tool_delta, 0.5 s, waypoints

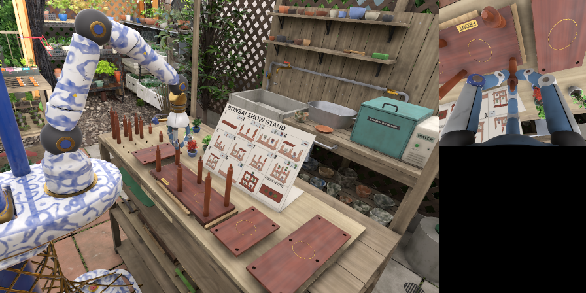R -134 504 965, 0 100 -1, 9 1 100, 13, tips 0 -14 145, 12 7 145, -12 7 145. Base. Camera 640, 4 46 89, 100 -8 0

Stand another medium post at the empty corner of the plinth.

R501500502500499499488t500499500i501500500m499500500 B500500500
